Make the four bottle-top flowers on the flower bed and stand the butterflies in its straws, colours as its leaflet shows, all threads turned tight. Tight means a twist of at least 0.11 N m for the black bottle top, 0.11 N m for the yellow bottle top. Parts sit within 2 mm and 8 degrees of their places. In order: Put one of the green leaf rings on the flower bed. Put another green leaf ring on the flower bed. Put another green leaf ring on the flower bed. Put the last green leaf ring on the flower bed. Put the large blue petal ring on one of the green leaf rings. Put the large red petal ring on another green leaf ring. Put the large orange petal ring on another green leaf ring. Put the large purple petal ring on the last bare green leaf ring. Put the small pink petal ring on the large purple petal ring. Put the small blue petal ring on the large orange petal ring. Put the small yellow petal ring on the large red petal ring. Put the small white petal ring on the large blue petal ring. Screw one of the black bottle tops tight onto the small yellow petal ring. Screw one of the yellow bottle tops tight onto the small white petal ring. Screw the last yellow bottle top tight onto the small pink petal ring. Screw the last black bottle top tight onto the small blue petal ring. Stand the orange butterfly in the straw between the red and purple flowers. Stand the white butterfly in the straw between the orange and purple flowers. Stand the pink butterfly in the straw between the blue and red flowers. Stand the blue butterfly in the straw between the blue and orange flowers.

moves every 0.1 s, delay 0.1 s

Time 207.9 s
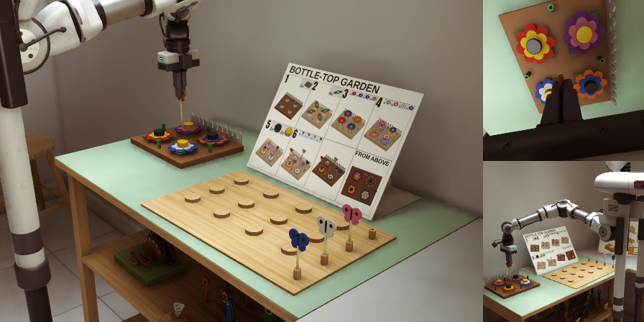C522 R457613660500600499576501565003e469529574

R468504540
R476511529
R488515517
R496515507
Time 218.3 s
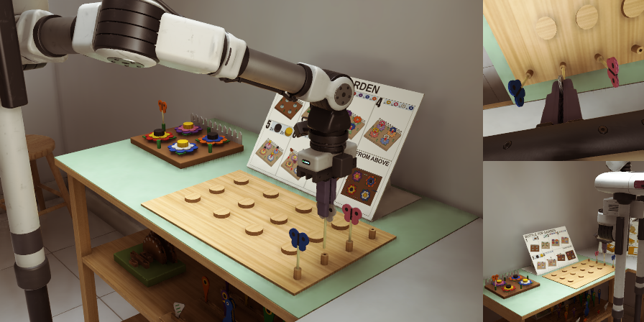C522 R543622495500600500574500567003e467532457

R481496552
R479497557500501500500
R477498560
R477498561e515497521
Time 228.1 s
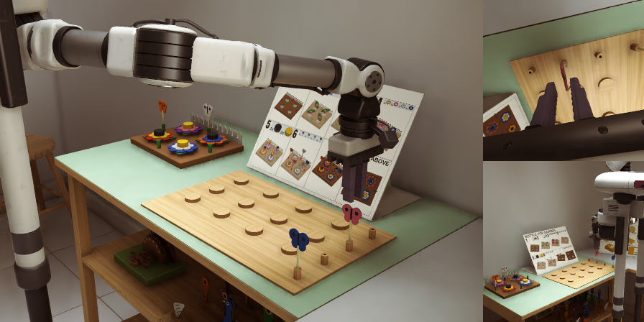C522 R558621506500600500426499432020e478544469

R500500501
R500504500
R499510500
R499516500
R499520500
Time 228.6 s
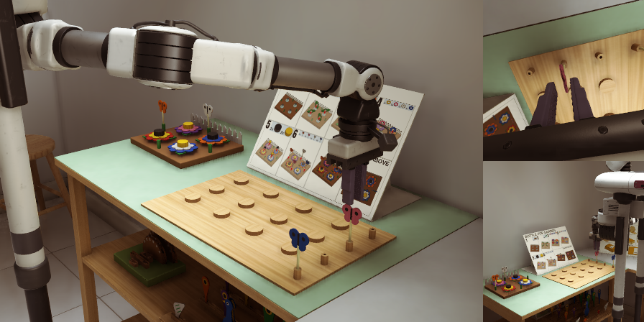C522 R558623506500600500426500433020e478545469

R500518500
R500513500
R500507500501499499500
R500503500501499499480
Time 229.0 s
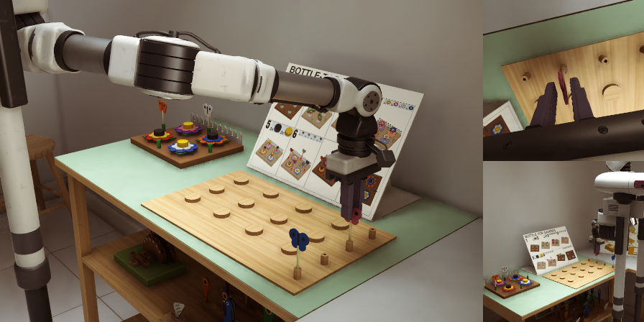C522 R558631506500600500426499433020e478549469

R500500500500500500500
hold
R500500500
hold
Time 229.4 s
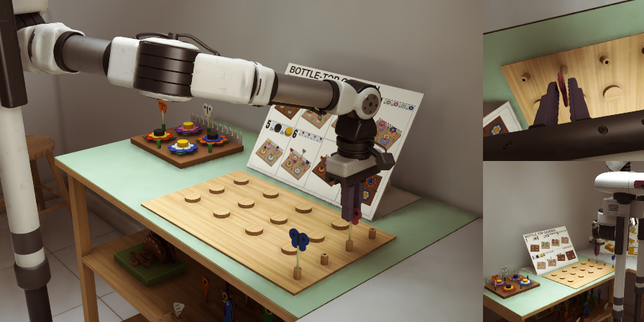C522 R558631506500600500426500432007e478550469

hold
R500499500
R500493500
R500486501
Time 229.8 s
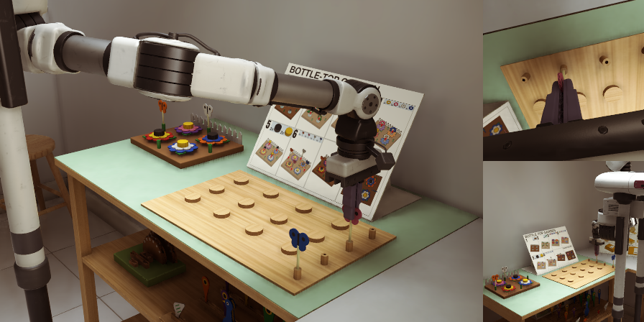C522 R558631506500600500426500432003e478550469

R497477503
R493472508
R483479520
R473490532
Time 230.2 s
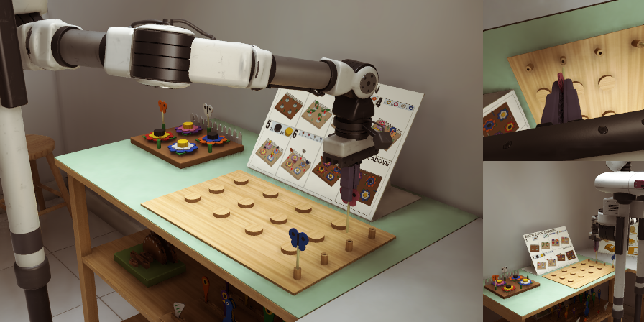C522 R555621508501600500426500432003e477544467

R465496542e497495496
R460497547501501501500e498495498
R458497549e501492503
R458497550e504493507
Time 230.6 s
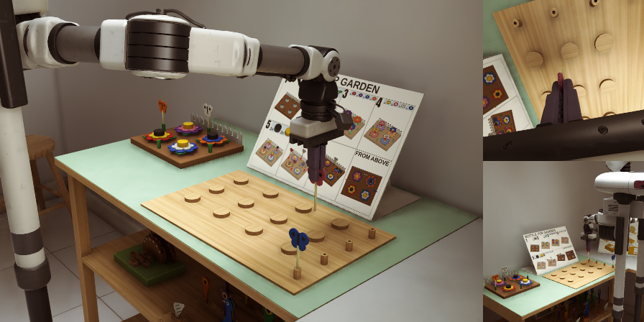C522 R540619527500600500426500433003e476541466

R459497550500501500500
R459497550
R458497550
R458497550
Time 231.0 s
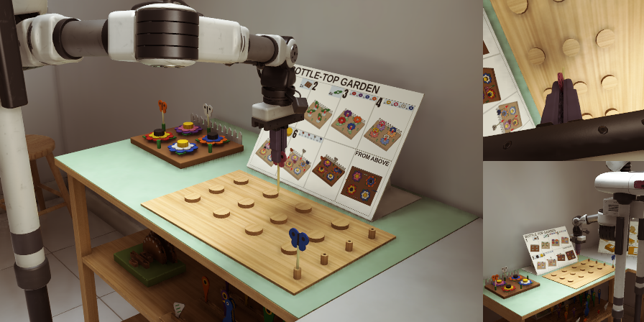C522 R521617548501600500425500434003e478537470

R459497550
R459497550501501501500
R458497550
R458497550
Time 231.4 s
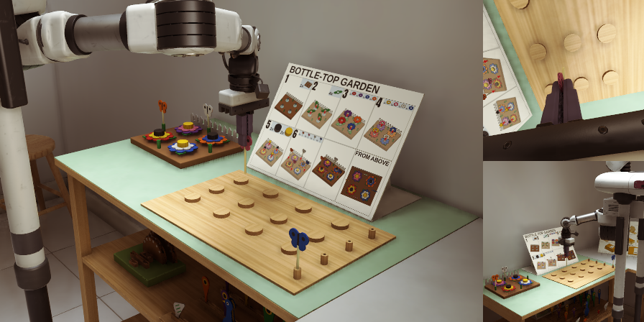C522 R503616570500600500425500434003e484535482

R458496550
R459496549501500500500
R459497549
R458497549501501500500
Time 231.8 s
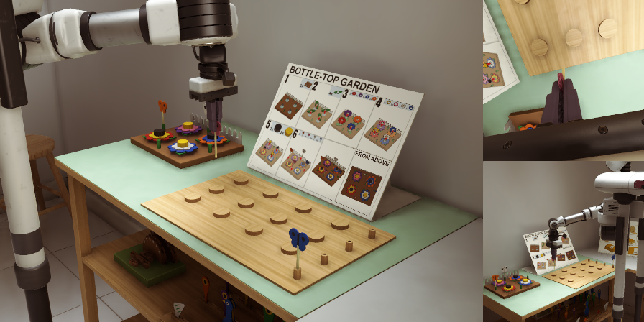C522 R485614591500600500425500434003e490535501

R458496550
R459496550e500505554
R458496549
R458496549
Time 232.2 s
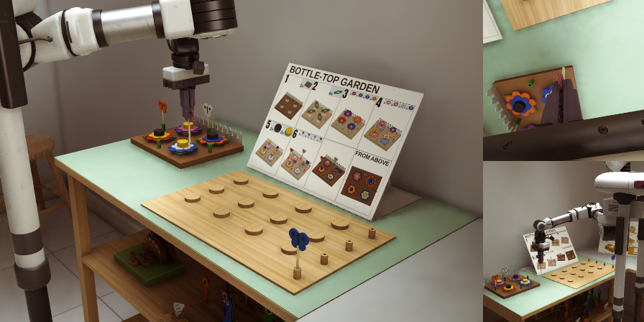C522 R467613612500600500424500435003e491535524

R459496549501501500500
R461498547
R468504538
R477511527
